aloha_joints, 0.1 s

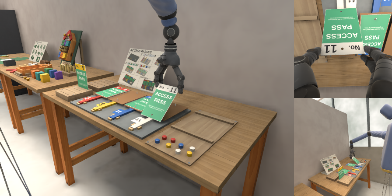R joints 105 43 -124 83 -67 14 40, 860 -429 139, -1 1 -100, 2 100 1, 123, tips 0 -76 177, 15 70 178, -15 68 178. Torso joints 788. Base. Camera 112 -1089 444, 63 70 -35, 74 -67 -1
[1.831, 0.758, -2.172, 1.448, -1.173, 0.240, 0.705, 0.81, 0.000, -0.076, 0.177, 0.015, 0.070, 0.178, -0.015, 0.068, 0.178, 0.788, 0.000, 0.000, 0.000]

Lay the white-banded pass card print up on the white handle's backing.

[1.764, 0.706, -2.169, 1.341, -1.135, 0.246, 0.670, 0.71, 0.000, -0.073, 0.177, 0.015, 0.065, 0.178, -0.015, 0.068, 0.178, 0.788, 0.000, 0.000, 0.000]
